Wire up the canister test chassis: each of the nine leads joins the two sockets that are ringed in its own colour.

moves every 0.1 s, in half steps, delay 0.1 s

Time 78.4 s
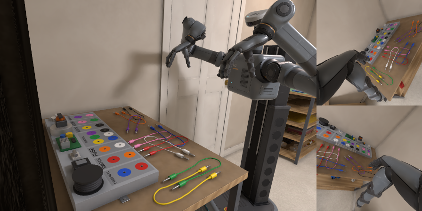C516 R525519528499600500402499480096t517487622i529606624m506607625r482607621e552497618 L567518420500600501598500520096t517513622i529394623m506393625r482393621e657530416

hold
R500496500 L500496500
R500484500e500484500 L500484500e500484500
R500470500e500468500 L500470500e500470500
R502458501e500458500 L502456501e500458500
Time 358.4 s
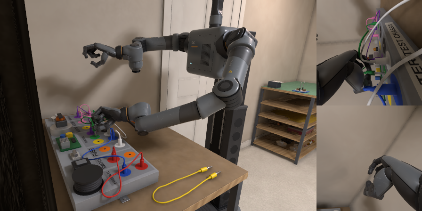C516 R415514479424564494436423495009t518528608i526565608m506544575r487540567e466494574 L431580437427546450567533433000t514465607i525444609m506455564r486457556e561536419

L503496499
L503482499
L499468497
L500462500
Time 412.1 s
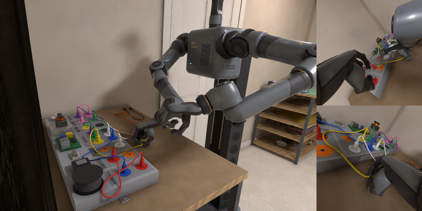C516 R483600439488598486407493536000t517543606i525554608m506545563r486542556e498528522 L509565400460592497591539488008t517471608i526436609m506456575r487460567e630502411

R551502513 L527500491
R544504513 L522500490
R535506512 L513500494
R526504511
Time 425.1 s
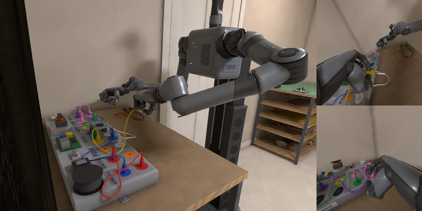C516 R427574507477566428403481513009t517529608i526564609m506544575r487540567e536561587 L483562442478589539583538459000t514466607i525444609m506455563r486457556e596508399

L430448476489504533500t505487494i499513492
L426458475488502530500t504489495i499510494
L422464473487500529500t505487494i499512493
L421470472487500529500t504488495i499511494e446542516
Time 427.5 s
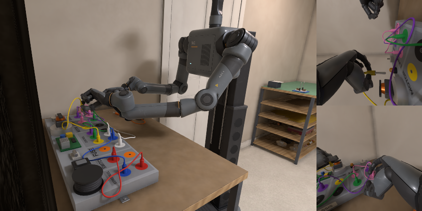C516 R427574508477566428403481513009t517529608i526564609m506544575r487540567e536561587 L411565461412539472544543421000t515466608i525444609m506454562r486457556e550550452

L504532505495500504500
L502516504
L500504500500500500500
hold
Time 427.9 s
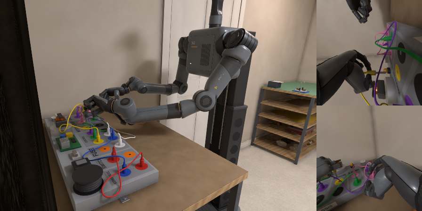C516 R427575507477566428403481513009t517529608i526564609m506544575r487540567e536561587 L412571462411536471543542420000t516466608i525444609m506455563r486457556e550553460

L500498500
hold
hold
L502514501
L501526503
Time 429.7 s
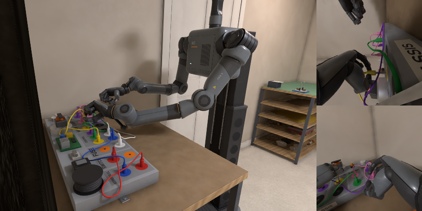C516 R427575507477566428403481513009t517529608i526564609m506544575r487540567e536561587 L411578462411537471543542420000t516466608i525444609m506455563r486457556e549552462

L502510501
hold
hold
hold
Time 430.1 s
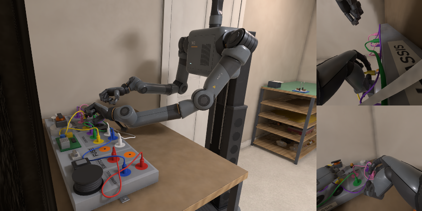C516 R427574507477566428403481513009t517529608i526564609m506544575r487540567e536561587 L412580462411537471543542420000t515466608i525444609m506455563r486457556e549552462

L506502501502500504500
L511504502505500508500e511508505
L511508502
L504512500503500499500
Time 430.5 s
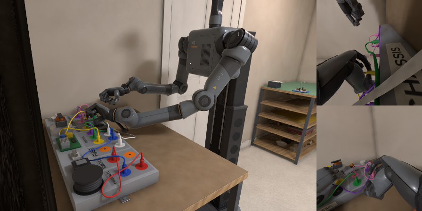C516 R427575507477566428403481513009t517529608i526564609m506544575r487540567e536561587 L413581462410534472542545421000t515466608i525444609m506455563r486457556e550553463

L500514500507498488500t503490495i499510494
L498514499512498477500t504488494i499511493
L497512498513498471500t505486493i499513492
L498510496513498471500t506485493i499514491
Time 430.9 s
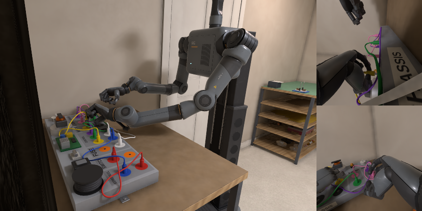C516 R427574508477566428403481513009t517529608i526564609m506544575r487540567e536561587 L413583462415545474547544424000t514466607i525444609m506455563r486457556e550553460

L499516497509498482500t506483492i499516490
L501524498t507482491i499517489
L503534499500500496500
L501544498
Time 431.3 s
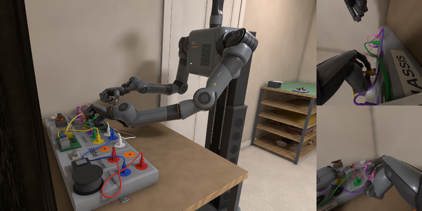C516 R427574508477566428403481513009t517529608i526564609m506544575r487540567e536561587 L413585462420555476552543426000t512464607i525444609m506455563r486457556e549550453

L501554498t508483491
L501558498
L501544498
hold
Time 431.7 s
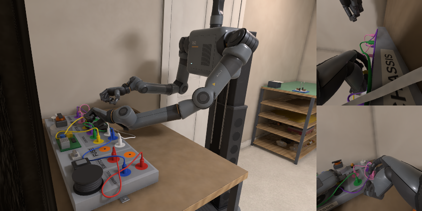C516 R428574507477566428403481513009t517529608i526564609m506544575r487540567e536561587 L413589462420555476551543426000t508462604i525444609m506455563r486457557e547550456

L499520497
L499502497
L498498499
L499498497
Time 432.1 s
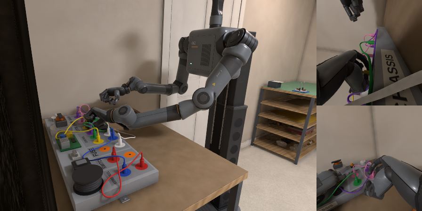C516 R427575507477566428403481513009t517529608i526564609m506544575r487540567e536562587 L413589462421556476553542426000t509462605i525445609m506455563r486457556e548550454

hold
Li499518487
Lt510486494i499517489
Lt510487495i499515490
Lt510485493i498518488
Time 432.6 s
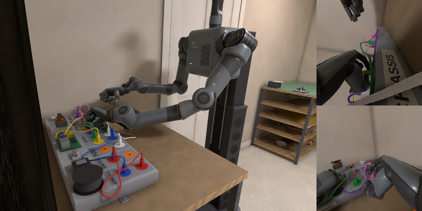C516 R427574508477566428403481513009t517529608i526564609m506544575r487540567e536561587 L413588462421556476552542426000t509463606i525445610m506455563r486457556e548550454

L499498497t511483492i499518487
L499496497
R501500498 L498496499i498519486
R501500498
hold
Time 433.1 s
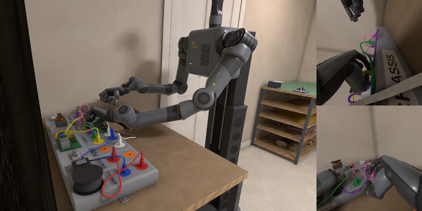C516 R427574508477566428403481513009t517529608i526564609m506544575r487540567e536561587 L413588462421556476553542426000t510463606i525445610m506455563r486457556e549550453

L498496499
hold
L498498499t509488494i499512490m500500503r500501503
Lt508500499i500501496m500500506r500503506
Lt507507502i501492499m500501510r500501506
L498496499t507509502i501491499r500502508
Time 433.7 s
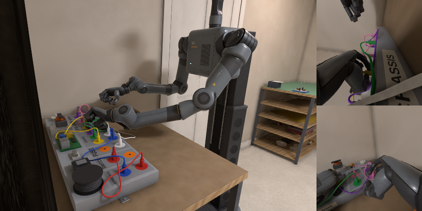C516 R427574507477566428403481513009t517529608i526564609m506544575r487540567e536561587 L413588462421556475553542426000t510463606i525444610m506456566r487458558e549550454

L498490499t506508501i501491500m500500506r500500508
L498480499t504506500i500496500r500500507
L497474501t503504500i500499500m500499503r500500502
L500476500i500501500r500500499
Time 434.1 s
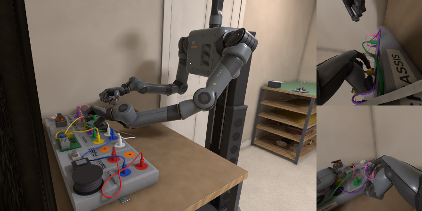C516 R427575507477566428403481513009t517529608i526564609m506544575r487540567e536561587 L413586462421556475553542426010t518472607i526435609m506456574r487460568e549550451

L500484500m500500502
Lt499500500m500501500
L500498500m500500499
Lt498499500
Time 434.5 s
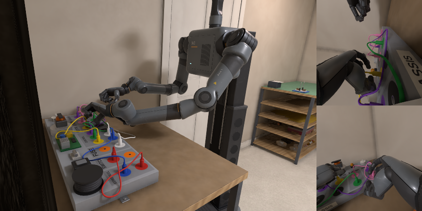C516 R427575507477566428403481513009t517529608i526564609m506544575r487540567e536561587 L413582462421556475553542426011t520474607i526436609m506456576r487460567e549549448

hold
Lt498499500
Lt499499500
hold
R498500508 Lt499499500
R493500524502498501500e500496512
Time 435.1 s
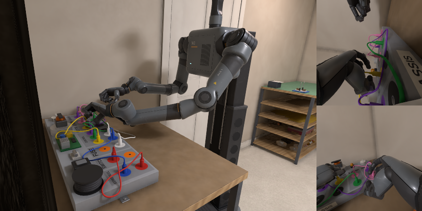C516 R427575507477566428403481513009t517529608i526564609m506544575r487540567e536561587 L413582462421556475553542426010t517472607i526436609m506456575r487460567e549549448

R486498545505498503500e500494523
R481492566509498505500e499490537
R477486587512498507500e497484550
R476474600513496510500e497476562
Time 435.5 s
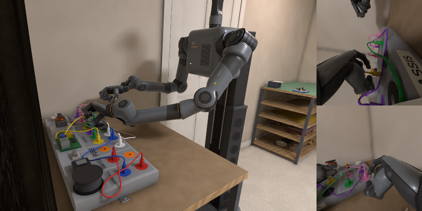C516 R423574519477569431403478511009t517529608i526564609m506544575r487540567e536560592 L413582462421556475553542426009t517472607i526436609m506456575r487460567e549549448

R474462611515492514500e495468572
R477444610517488518500e493460576
R484426605521486520500e495452581
R492410594521480523500e494442583 Lt501499500
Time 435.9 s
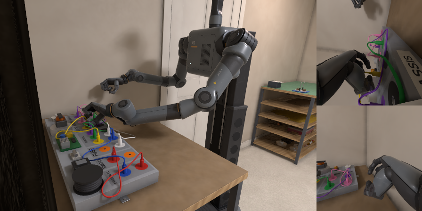C516 R419566540474573437405468503009t517529608i526564609m506544575r487540567e535553607 L413582462421556475553542426009t517472607i526436609m506456575r487460567e549549449

R501392575523474528500e492432582
R511382551525470532500e489424578 Lt501500500
R525376525527466533500e488416573
R536378499527460533500e485412566 Lt500501500
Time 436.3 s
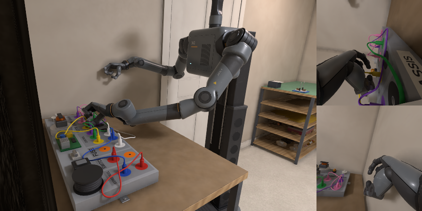C516 R419541557468578446417450476009t517529608i526564609m506544575r487540567e534539624 L413582462421556475553542426008t518471607i526436609m506456575r487460567e549549449

R500500500500500500500
hold
hold
hold
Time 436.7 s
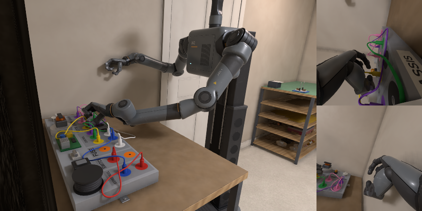C516 R420538557468579447419448472009t517529608i526564609m506544575r487540567e534535628 L413582462421556475553542426009t518471607i526436609m506456575r487460567e549549448

hold
R500500496
R502500478
R507498455
R510496434
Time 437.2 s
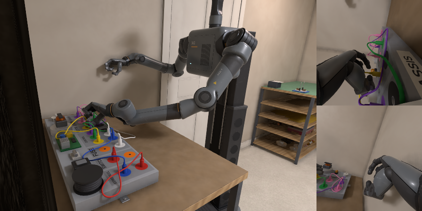C516 R420538554468578447419448473009t517529608i526564609m506544575r487540567e533536627 L413582462421556475553542426009t518471607i526436609m506456575r487460567e549549448

R514494420
R523488413
R529482415
R535474416
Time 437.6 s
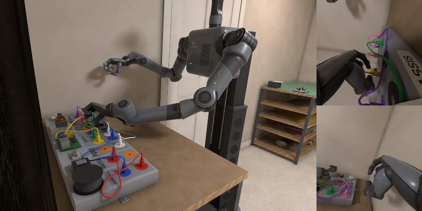C516 R424536537468579447419448473009t517529608i526564609m506544575r487540567e529544618 L413582462421556475553542426009t518472607i526436609m506456575r487460567e549549448

R540468419
R542466425
R543466430
R538470439
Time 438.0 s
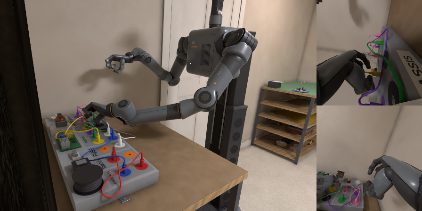C516 R432530520468579447419448473009t517529608i526564609m506544575r487540567e524551608 L413582462421556475553542426009t518472607i526436609m506456575r487460567e549549448

R530476451
R518484471
hold
hold
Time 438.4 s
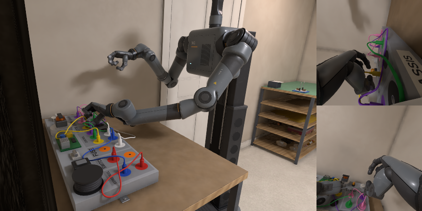C516 R437525511467579447419448473009t517529608i526564609m506544575r487540567e519553601 L413582462421556475553542426009t518471607i526436609m506456575r487460567e549549449

hold
R500502500
hold
R502500497500498500500
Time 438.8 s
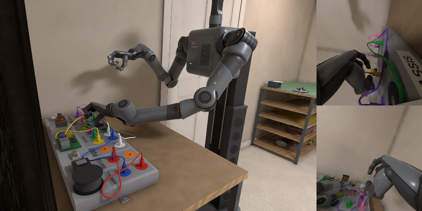C516 R437525511468579447419448473009t517529608i526564609m506544575r487540567e519553601 L413582462421556475553542426009t518471607i526436609m506456575r487460567e549549449

R505496489502490504500
R510492480507482507500
R513490471510474511500
R519486462512466512500
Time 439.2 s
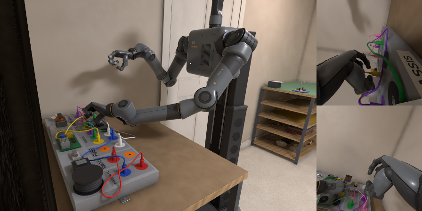C516 R438525509469579447422447466009t517529608i526564609m506544575r487540567e517552602 L413582462421556475553542426009t518471607i526436609m506456575r487460567e549549448

R525486459512458515500
R530482460515454518500e445442536
R535482463516452519500e440430540
R536480468513450520500e443420540
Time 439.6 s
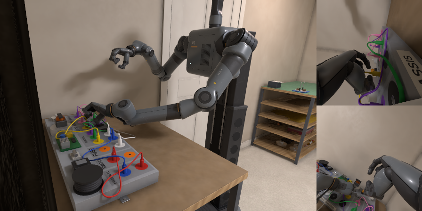C516 R444521500476582448446444437009t517529608i526564609m506544575r487540567e507543608 L413582462421556475553542426009t518471607i526436609m506456575r487460567e549549449

R536478473513450520500e446414537
R535476482512454519500e453408534
R532474489508458517500e461404532
R498500503498500499500
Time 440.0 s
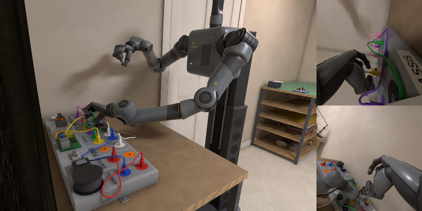C516 R450518495481584449469446422009t517529608i526564609m506544575r487540567e497528615 L414582462421556476553542426009t518471607i526436609m506456575r487460567e549549449

hold
hold
R500500500
hold
Re501508494
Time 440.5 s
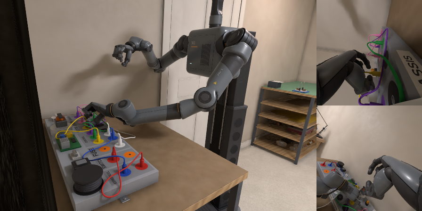C516 R450518495481584449469445422009t517529608i526564609m506544575r487540567e497529614 L413582462421556475553542426009t518471607i526436609m506456575r487460567e549549449

Re509532477
Re515554460
R500500500e519562450
Re523560444
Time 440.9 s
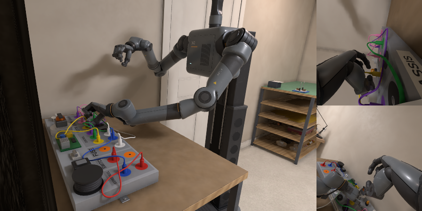C516 R450518495481584448469445422009t517529608i526564609m506544575r487540567e499535610 L413582462421556475553542426009t518471607i526436609m506456575r487460567e549549449

Re523554439
Re524550438
Re525548433
R498498499e525542429
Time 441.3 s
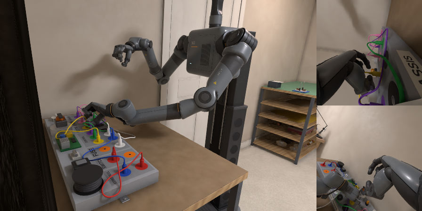C516 R450518495482584448469445422009t517529608i526564609m506544575r487540567e504547598 L413582462421556475553542426009t518471607i526436609m506456575r487460567e549549449

R498498499e521530440
R500500500e512514470
hold
hold
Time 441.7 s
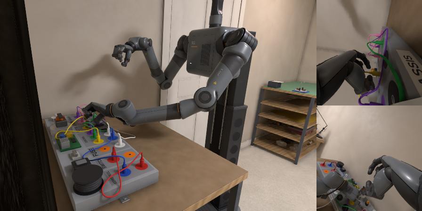C516 R450518495482584448469445422009t517529608i526564609m506544575r487540567e508554586 L413582462421556475553542426009t518471607i526436609m506456575r487460567e549549449

hold
hold
L511482505
L524466510
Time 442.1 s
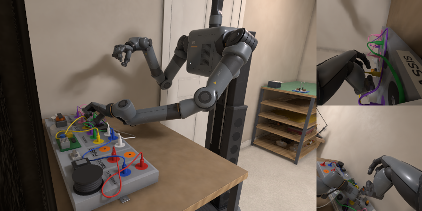C516 R450518495482584449469445422009t517529608i526564609m506544575r487540567e508554586 L413582462421556475553542426009t518471607i526436609m506456575r487460567e549549449

L534456514504492498500
L536452515509484494500
L531450514513478490500
L526452516517474487500
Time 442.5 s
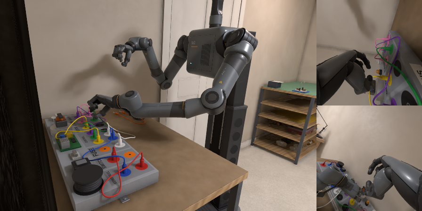C516 R450518495482584448469445422009t517529608i526564609m506544575r487540567e508554586 L420573465425560472560543432009t518472607i526436609m506456575r487460567e555548439

L523456519520470487500
L526458523520470487500
L532470529521470489500
L535484535521470489500
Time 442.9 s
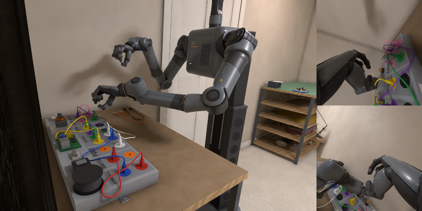C516 R450518495482584449469445422009t517529608i526564609m506544575r487540567e508554586 L427564469438571467576544453009t518472607i526436609m506456575r487460567e555546435

L535496538521470489500
L535504538520470491500
L537510539521468492500e505522545
L537510539521468492500e496510526
